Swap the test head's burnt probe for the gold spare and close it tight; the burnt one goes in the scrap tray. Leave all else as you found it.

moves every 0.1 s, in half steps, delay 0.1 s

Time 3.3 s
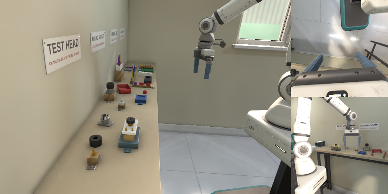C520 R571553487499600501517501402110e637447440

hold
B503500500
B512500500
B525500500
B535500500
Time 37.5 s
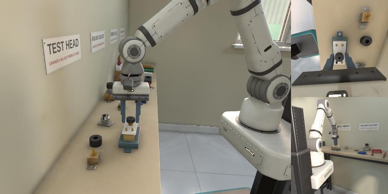C520 R489573394500600500401500516034e565462412

R500500500502618501500
R500500500502618501500
R500500500502592501500
R500500500500550500500
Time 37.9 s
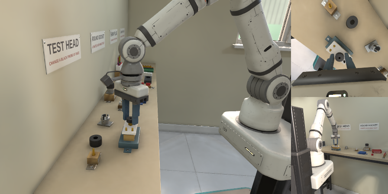C520 R489573393500600500445500583034e565462412

hold
hold
R502498501500498500482
hold
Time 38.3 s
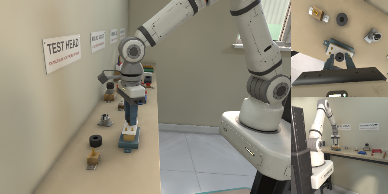C520 R489573393500600500456500590034e565462412

hold
R500500500
R500500500500478500500
R500500500500436500500
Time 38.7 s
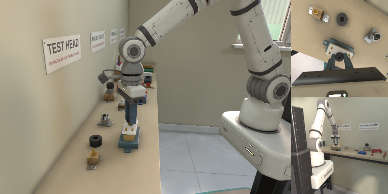C520 R489573394500600500454500589026e565462412

R500500500500402500500
R500498500498390499500
R500498500498390499500
R500498500498390499500
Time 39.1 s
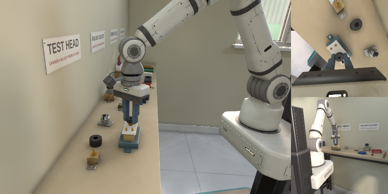C520 R489573394500600500409500542026e565462412

R500498500498390499500
R500498500498390499500
R500498500498390499500
R500498500497388497500
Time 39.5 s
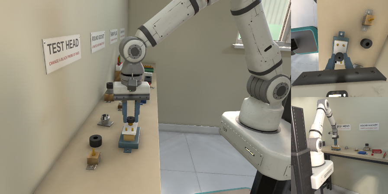C520 R489572394499600501406500466026e565462412

R500498500497388497500
R500498500499390497500
R500496500498390499500
R500496500498390499500
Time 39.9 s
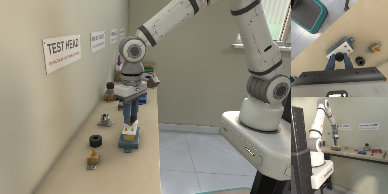C520 R489572394500600500457500410026e565462412

R498496499498390499500
R498496499498390499500
R498496499498390499500
R499496497498388499500
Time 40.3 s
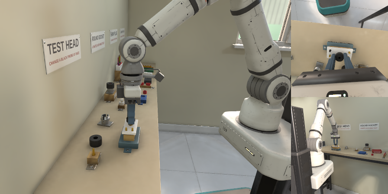C520 R489572394500600500532500405026e565462412

R499496497498388499500
R499496497498390499500
R499496497498390499500
R499496497496390499500
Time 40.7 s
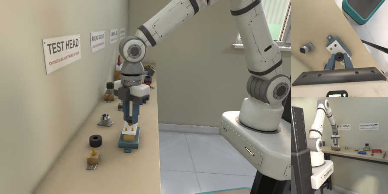C520 R489572394500600501589501455026e565462412

R501496498496390499500
R501498498498390499500
R501498498500412500500
R500498500500452500500
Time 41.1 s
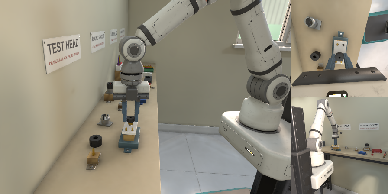C520 R489572394500600500595500530026e565462412

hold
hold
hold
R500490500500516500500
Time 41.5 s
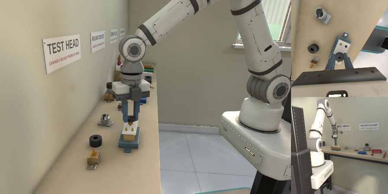C520 R489572394500600500591500542026e565462412

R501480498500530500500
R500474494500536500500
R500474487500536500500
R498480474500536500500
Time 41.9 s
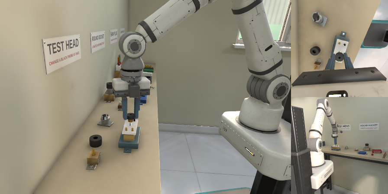C520 R489568393500600500597500523027e567461412

R497488459500536500500
R497496446500536500500
R496498439500536500500
R496498437500536500500
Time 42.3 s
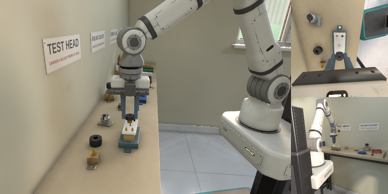C520 R489566384500600500600500497026e566462408

R496500439500538500500
R497502442500538500500
R497506446500536500500
R497516453500536500500
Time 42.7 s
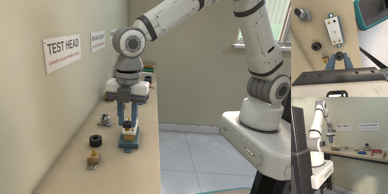C520 R488566372500600500596500471026e564465402

R498524463500538500500
R500534477500538500500
R499542485500536500500
R501552492500536500500
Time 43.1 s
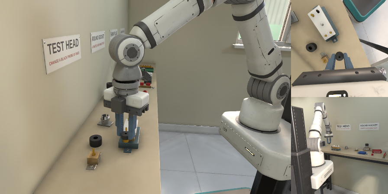C520 R488572365500600500585500447026e561468398

R501558498499536502500
R502554501499534502500
R500546500500528500500
R500534500500516500500
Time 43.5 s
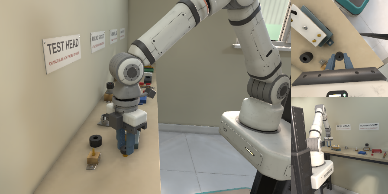C520 R488583364500600500569500428026e557472396

R500526500
hold
R502508501500500500514
R501508503501500498500
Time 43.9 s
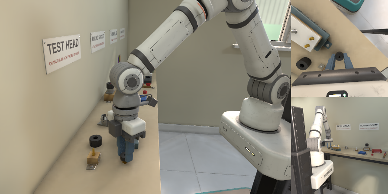C520 R488586364499600500566500425026e556473396

hold
hold
hold
hold
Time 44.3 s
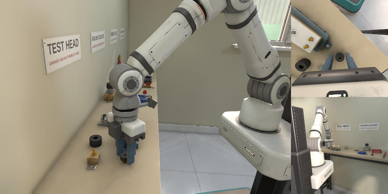C520 R488587364500600500566500425040e556473396

R500476500
R501452498500502500540
R501438498500516500540
R500442500500530500540
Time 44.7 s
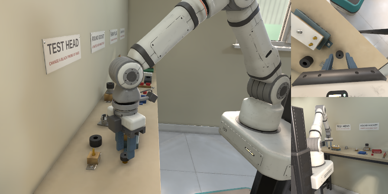C520 R488580364500600500563500422046e559470397

R499446504500538500540
R499450510500538500540
R502460524500536500540
R503472539500536500533
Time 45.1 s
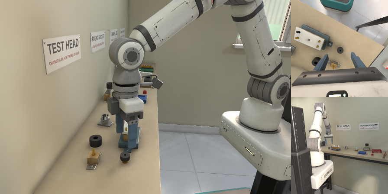C520 R488570366500600500540500409082e562467400

R504484561500538500500
R504494575500538500500
R505500582500538500500
R506500580502536501500
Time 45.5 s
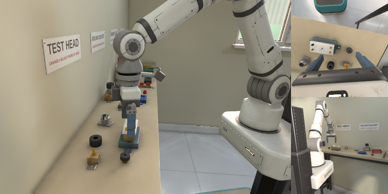C520 R489568380500600499514499401106e565463407

R506506574502534501500
R504516561501530498500
R503532539501518498500
R500542517
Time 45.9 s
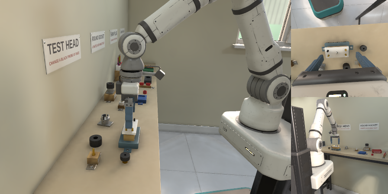C520 R489571393500600499494500400106e565462412

R502542505
R500534500
R500518500
hold
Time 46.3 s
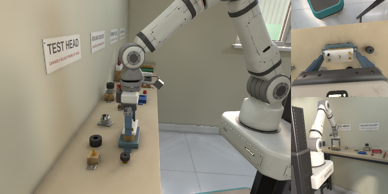C520 R489578394501600500494500400106e562464411

hold
R500498500500502500476
R500500500
hold
hold
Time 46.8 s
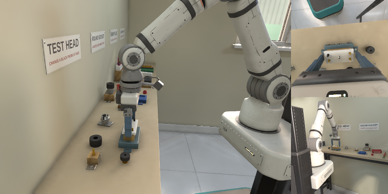C520 R489578394500600500493500400095e562464411

hold
hold
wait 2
R500486500
R500474500
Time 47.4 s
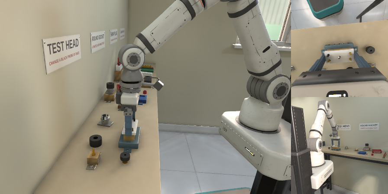C520 R489577394501600500493500400091e562464411

R500464500
R501464504
R502468518
R502474537
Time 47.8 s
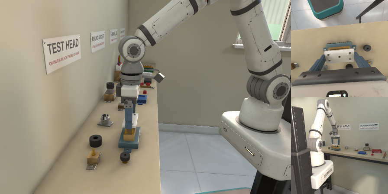C520 R490570395500600500493500400091e566461413

R504484563
R505492584
R506498599
R506500604
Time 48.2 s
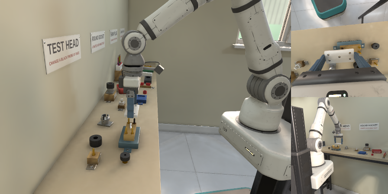C520 R490568411500600500493500400091e568459419

R506500599
R507504589
R506520570
R504538550
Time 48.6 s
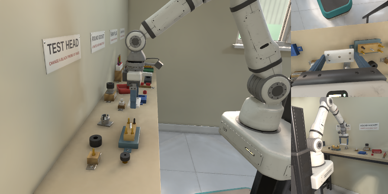C520 R492570429500600500493500400091e568459426

R502562526500498500500
R501576509
R500574500
R500558500
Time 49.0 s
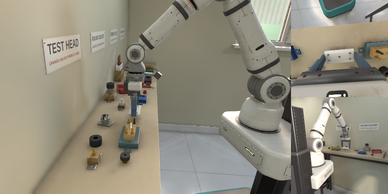C520 R492584432501600500494500400091e561464428

R500538500
R500524500
R501512498
R503504499500500500511
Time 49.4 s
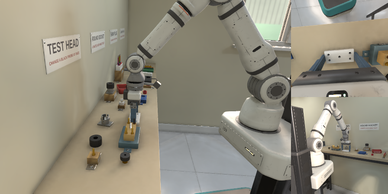C520 R492590432501600500494500400091e558466428

hold
hold
hold
hold
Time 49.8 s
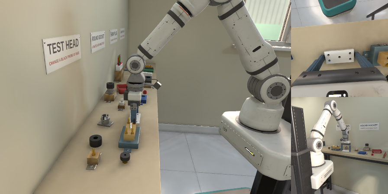C520 R492590432500600500494500400102e558466428

hold
R498474499
R498446499500500500460
R500420500499500502460
R501412498500500500460
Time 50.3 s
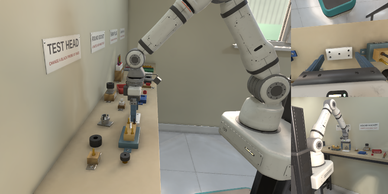C520 R492581432500600500494500400098e563462428

R500422487500500500460
R500440468500500500460
R503468444500500500460
R501486422500500500460
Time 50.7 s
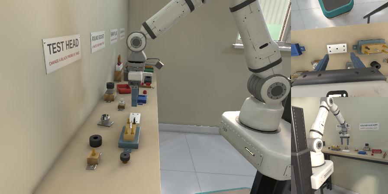C520 R492568426500600500494500400062e570458425

R500498407500500500460
R500500401500500500468
R502506414
R501514435
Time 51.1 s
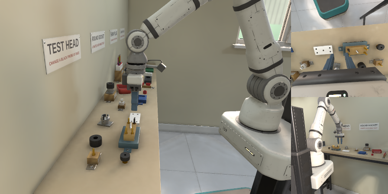C520 R492568407500600500494500400026e570458418

R500528462
R502536482
R502538494
R500530500
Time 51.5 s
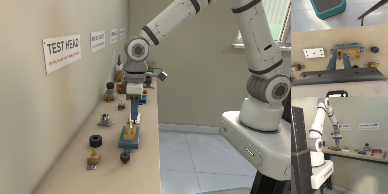C520 R492575402500600500494500400021e566461415

R499518502
hold
R502500501
R502500501500500500480
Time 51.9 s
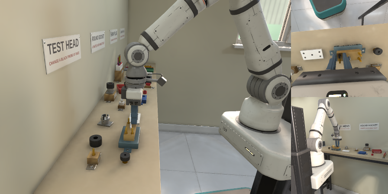C520 R492577402500600500494500400021e565461415

hold
hold
hold
hold
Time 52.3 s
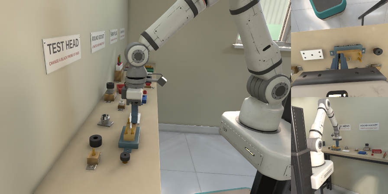C520 R492577402500600500494500400005e565461415

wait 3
R500484500
R500466500
R500448500
R499438502
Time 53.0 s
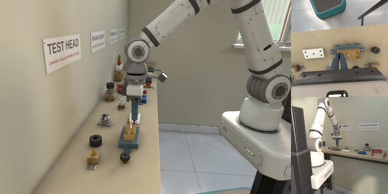C520 R493571402500600500494500400005e568460416

R496430511
R495428528
R491448556501500503500
R486474582500500506500
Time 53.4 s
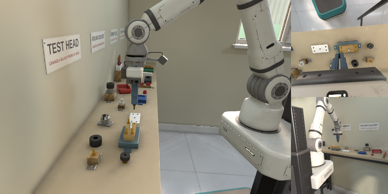C520 R492558408499600500494500400005e574456419

R482494602499500508500
R480500612502500507500
R482504614502500507500
R482504614502500507500
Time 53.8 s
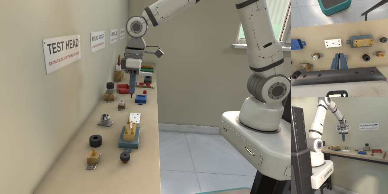C520 R488557430494600500494500400005e574456427

R481504616501500509500
R481504616501500509500
R481504616501500509500
R482504614502502507500
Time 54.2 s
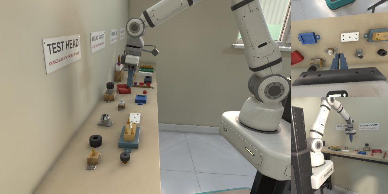C520 R484558454488599500494499400005e572458435

R480504614502502507500
R480504614502500507500
R481504616501500509500
R481504616501500509500
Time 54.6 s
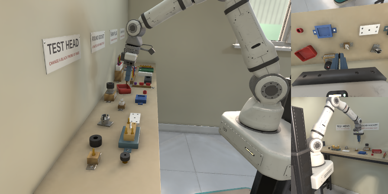C520 R480559477483599501494500400005e568462445

R481504616501500509500
R480504614502500507500
R480504612502500507500
R482508608502500507500
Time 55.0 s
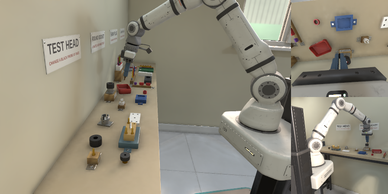C520 R476560501478598501494500400005e564468457

R484520596500500506500
R487534580500500506500
R491544552
R495544526
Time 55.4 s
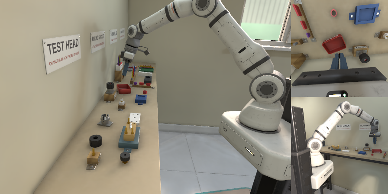C520 R473566517475597501494499400005e560476467

R497530508
hold
R502500501
hold
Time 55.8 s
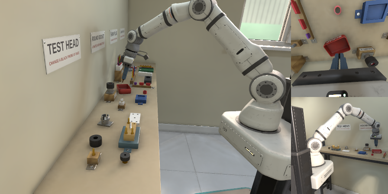C520 R473570519474597501494500400005e558478468

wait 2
R499520504
R495542509
R494556513
R494550513
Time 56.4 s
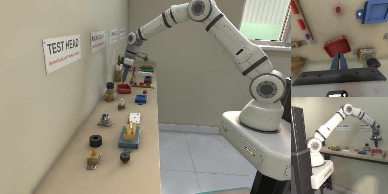C520 R472575520475597501494500400005e556481470

R497538508
R499526504
R500514500
R501504498500502500510
